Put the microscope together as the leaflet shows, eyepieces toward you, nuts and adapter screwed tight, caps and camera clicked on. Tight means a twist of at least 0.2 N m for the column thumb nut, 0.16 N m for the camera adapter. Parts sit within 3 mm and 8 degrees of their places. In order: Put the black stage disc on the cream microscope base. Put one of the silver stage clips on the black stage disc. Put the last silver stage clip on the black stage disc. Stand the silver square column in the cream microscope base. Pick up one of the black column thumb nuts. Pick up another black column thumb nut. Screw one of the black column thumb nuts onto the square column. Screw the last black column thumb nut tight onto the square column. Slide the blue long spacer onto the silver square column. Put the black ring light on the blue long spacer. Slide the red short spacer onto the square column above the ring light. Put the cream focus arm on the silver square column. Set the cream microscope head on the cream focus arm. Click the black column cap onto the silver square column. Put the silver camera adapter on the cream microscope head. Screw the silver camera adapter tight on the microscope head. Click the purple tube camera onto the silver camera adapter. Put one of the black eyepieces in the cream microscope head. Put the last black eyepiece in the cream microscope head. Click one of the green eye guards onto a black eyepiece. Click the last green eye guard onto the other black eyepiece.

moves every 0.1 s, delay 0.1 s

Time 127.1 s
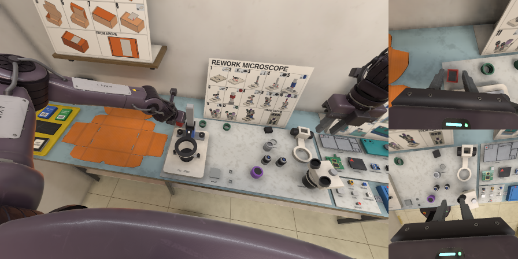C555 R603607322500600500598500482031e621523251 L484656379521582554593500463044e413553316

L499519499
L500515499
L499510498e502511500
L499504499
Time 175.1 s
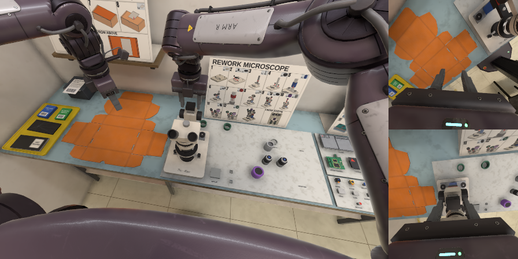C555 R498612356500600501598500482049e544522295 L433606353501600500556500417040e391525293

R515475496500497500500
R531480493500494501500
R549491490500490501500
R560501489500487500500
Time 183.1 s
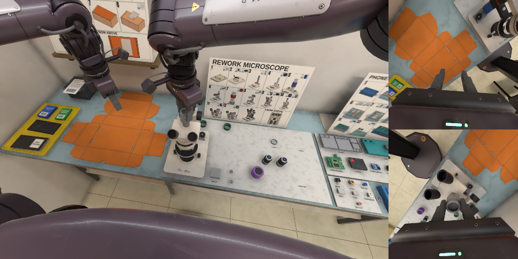C555 R494601335500600500443500582035e554512291 L433606353501600500557500417040e391525293

R502499499
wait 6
R502506498501500501500
R502512498
R502510498
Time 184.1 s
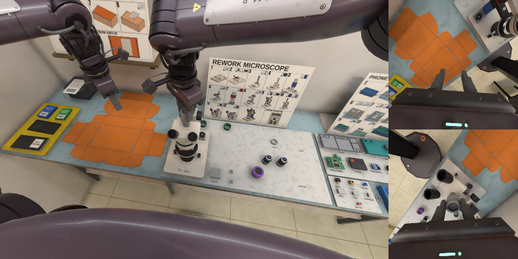C555 R494601335500600500443500582035e555512292 L433606353501600500557500417040e391525293

R501506499
R500504498
R500504498
R501504498
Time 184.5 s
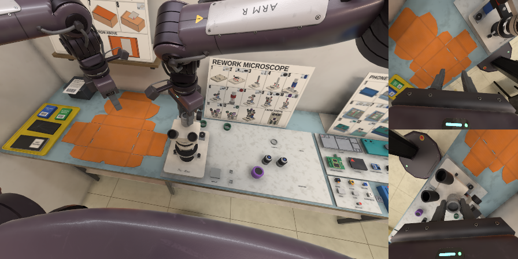C555 R495606335499600501443499582035e555514293 L433606353501600500556500417040e391525293

R501503499
hold
R502502499
hold
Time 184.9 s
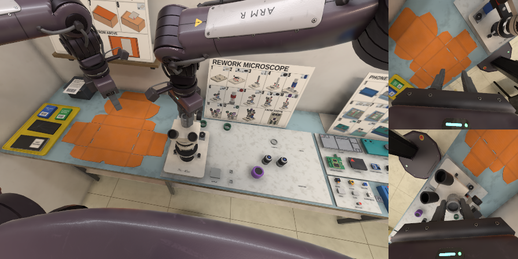C555 R494607335500600501443499582035e555515293 L433606353501600500557500417040e391525293

hold
R502501499500514500500 L506501497500503496540
R502500499500530500500 L512502494499506492540
R502500498501543501500 L518504491499509486540
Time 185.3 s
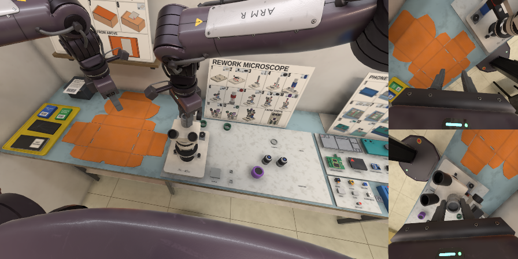C555 R494607335500600501456499590035e555515294 L434607352505600499554497416040e391526293

R502500498501552501500e500505503 L525505488500511480540
R501500498500555500500e496501500 L531506485501514476540
R501500498500555500500e496502501 L534506483502516473532
R501500498500555500500e496500500 L535506484503515471500e485528485
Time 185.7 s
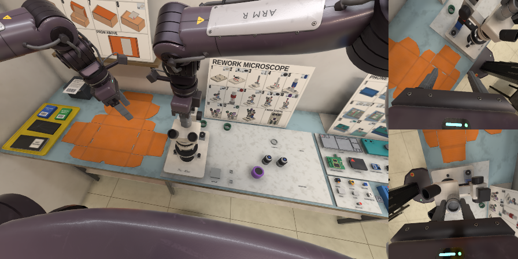C555 R495607335500600501533499594035e557517295 L446610347535594495533483407081e384533287

R501500498500555500500e494499500 L534505484505515470500
R501500498500555500500e495501501 L533505484507514470500e489526485
R501500498500555500500e495501500 L533504484508512471500
R501500498500555500500e494499499 L533504484509510471500
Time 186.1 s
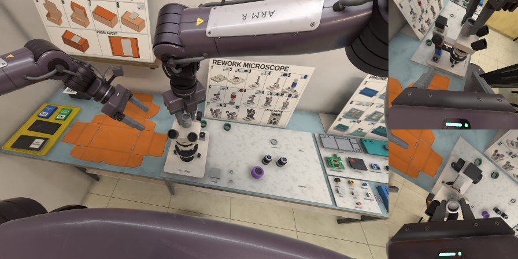C555 R495607335500600501593500538035e556517295 L461613340571570489503482402092e378545280

R501500498500555500500e494501500 L533504484510509472500
R501500497499556500500e495502501 L533505485509507476500
R501500497499556500500e496502501 L533507488508504481500
R501500497499555500500e496504502 L531508491505502488500
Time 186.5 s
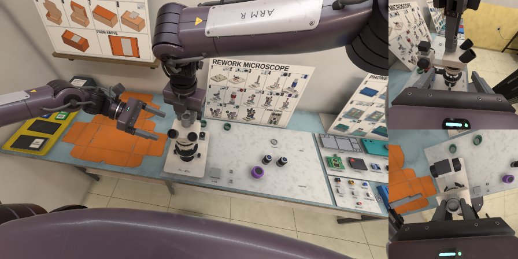C555 R495607335500600501589500454035e556517294 L475615334591540486486497401092e377551278

R501500497499555500500e495503501 L528508493
R501500497499555500500e495501500 L522507495
R501500498499555500500e496502501 L515504496
R501500498499555501500e497503502 L508502497
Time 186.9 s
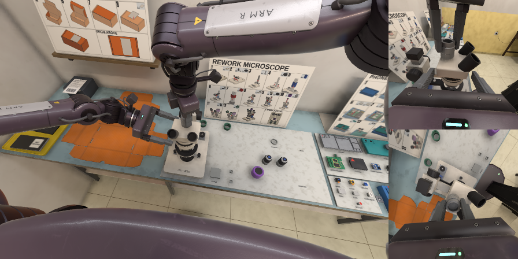C555 R495607335501600501525501403035e555517294 L485618332593534486485501401092e379552284

R501500498499555501500e498502501
R500500498499556501500e498503502
R500500498499556501500e499503502
R501500498499555501500e499503502
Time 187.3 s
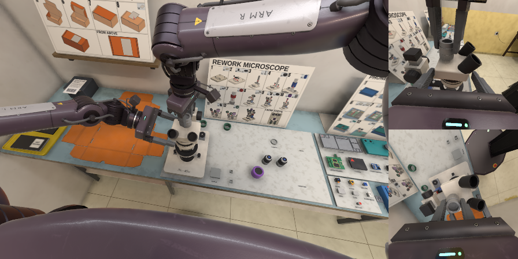C555 R495607335500600501443501418035e556518295 L487619332593534486485501401092e380553285

R501500498499553501500e500504502 L501499499
R501500498499546501500
R501500498500535501500
R501500498500520501500
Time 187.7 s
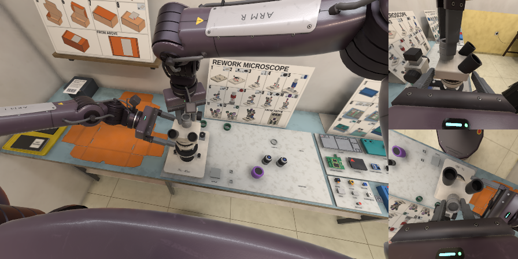C555 R495607335500600500402500479035e556519296 L487619332593534486485501401092e380553285

hold
hold
hold
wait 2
L502500499
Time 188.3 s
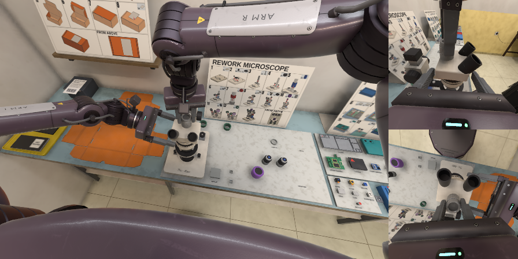C555 R495607335500600501401500490035e557521296 L487619332593534486485501401092e380553285

hold
L501499499
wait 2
R501500498499500501514 L501499498500500500475
R501500498499500501510
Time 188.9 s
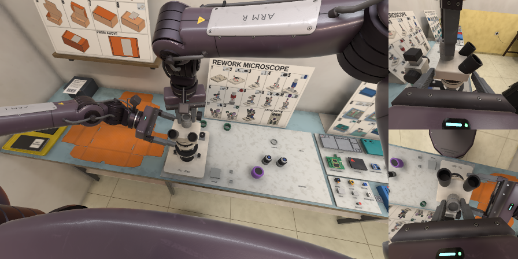C555 R495607335500600501401500490035e557521296 L487619332593534486485501401092e380553286

hold
hold
hold
hold
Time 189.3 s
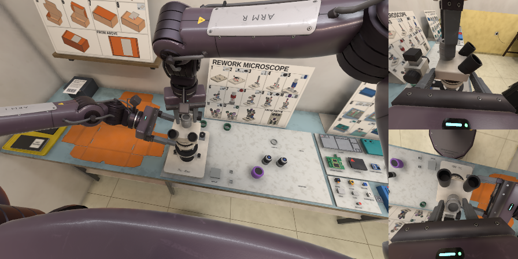C555 R495608335500600500401500490049e557521296 L487619332593534486485501401077e380553285

L501499498
R501499499
R501499499501492500500
R501499499501479500500e494492496
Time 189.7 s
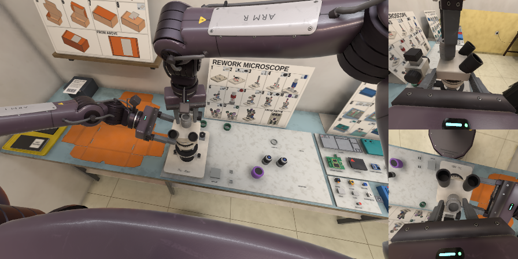C555 R495608335499600500401499488045e558521296 L487619332593534486485502401075e380553285

R501499498500465500500
R501499498500452500500
R500500498500446500500
R501499498500445500500e488486492
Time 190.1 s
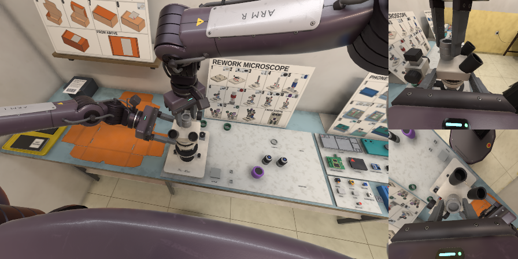C555 R495607335499600500425499434045e556517294 L487619332593534486485502401075e380553285

R501499499501444500500
R501499499501444500500
R501499498500445499500e487487490
R502499499500445500500
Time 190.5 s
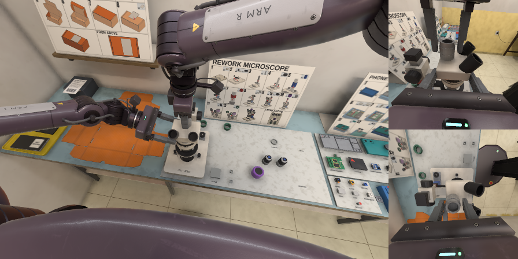C555 R495607335500600500502500400045e552511291 L487619332593534486485502401075e380553285

R501499499500444500500
R501499498501444500500
R501499498501444500500e495497497
R501499499500444500500e499502502
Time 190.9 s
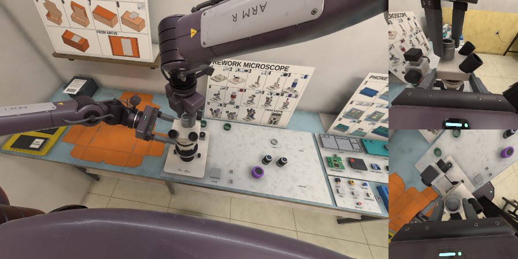C555 R495607335501600501577500437045e548505286 L487619332593534486485502401075e380553285

R501499499500445500500e499502502
R501500498500445500500e498502501
R501499498500444500500e498502500
R501499499500444500500e498501500
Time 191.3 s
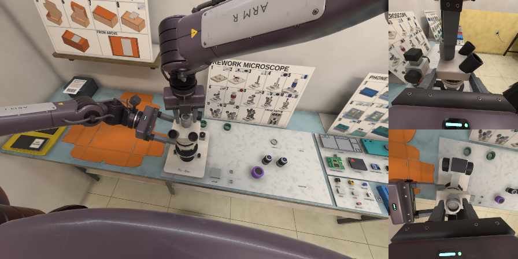C555 R495608335501600501599499517045e548505286 L487619332593534486485502401075e380553285

R501499499501444500500e498500500
R501499498501444500500e498501501
R501499498500445500500e499502501
R501500499500445500500e498502502
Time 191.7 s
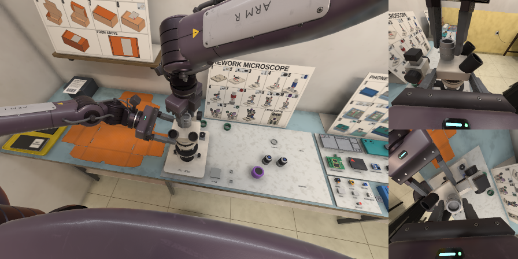C555 R495607335500600502551499586045e548504285 L487619332593534486485502401075e380553285

R502500499500449500500e498502501
R502499498500458500500e498502502
R501499498500473500500e499503503
R501499499500489500500
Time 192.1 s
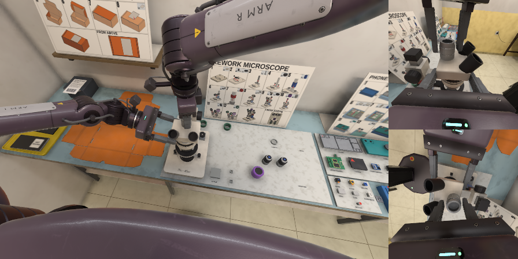C555 R495607335499600501483499599045e549504285 L487619332593534486485502401075e380553285

hold
hold
hold
R501499498501500500483
hold
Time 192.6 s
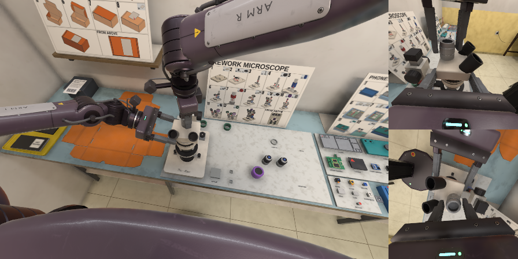C555 R495608335499600501478499598045e549504286 L487619332593534486485502401075e380553285

R501499499500500500500
hold
hold
hold
R501500498500507500500
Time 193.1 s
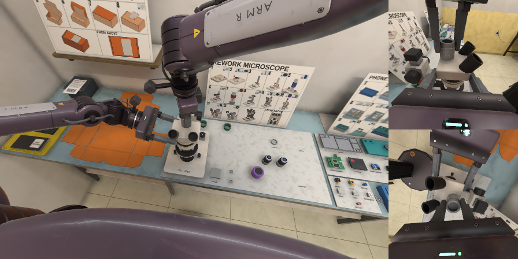C555 R495607335499600501478498597035e549504285 L487619332593534486485502401075e380553285

R501500498500521500504
R501500498500536500500
R501500498500548501500
R501500498500554501500
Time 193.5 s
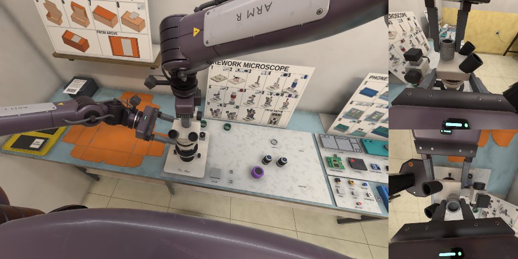C555 R495607335500600502509498600035e550506287 L487619332593534486485502401075e380553285

R501500498500555501500
R501500498500555501500
R501500498500556501500
R501500498500556501500
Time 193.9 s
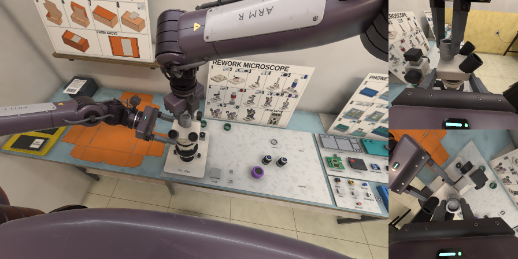C555 R495608335500600501580499560035e554513292 L487619332593534486485502401075e380553285

R501500498500556500500e501514507
R501500498500556500500e498507503
R501500498500556500500e497501500
R502500498500555500500e497501500
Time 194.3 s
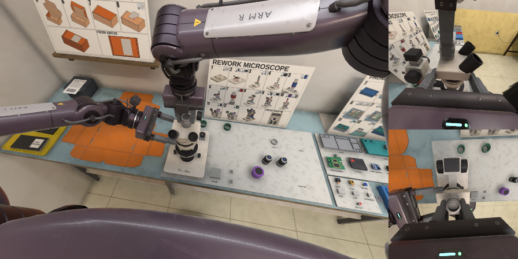C555 R495607335501600501597499477035e556518295 L487619332593534486485502401075e380553285

R502500498500555500500e497502501
R502500498500556500500e496500500
R502500498500556500500e496500500
R502500498500556500500e497503501
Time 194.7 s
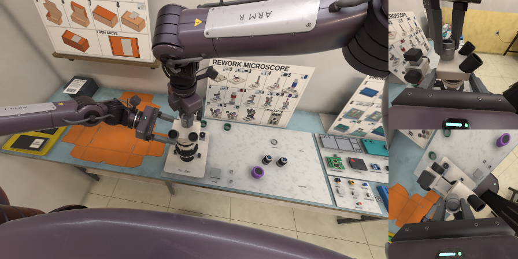C555 R495608335500600500555500417035e556518295 L487619332593534486485502401075e380553285

R502500498500556500500e497502501
R502500498500556500500e498503502
R502500498500556500500e498503502
R502500498500556500500e496500500
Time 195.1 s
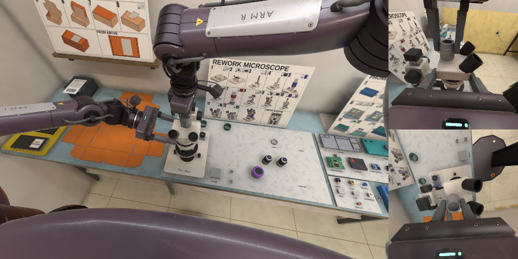C555 R495608335499600500463499407035e556518295 L487619332593534486485502401075e380553285

R502500498500556500500
R502500498500550500500e499510505
R502500498500541500500
R502500498500528500500
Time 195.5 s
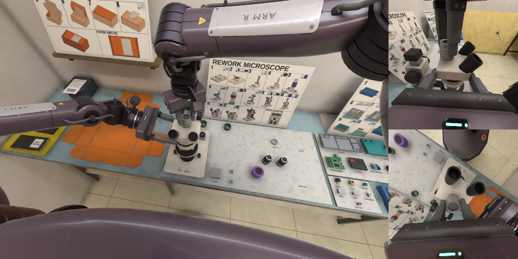C555 R495608335499600500406499465035e558520296 L487619332593534486485502401075e380553285

R502499498500513499500
hold
hold
R502500498500499500515
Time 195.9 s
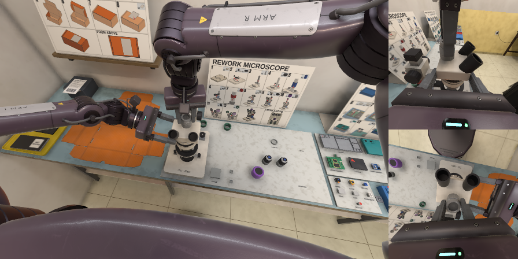C555 R495608335499600500400499490035e558522296 L487619332593534486485502401075e380553285

R502500498500499500510
R501499498500500499500
hold
hold
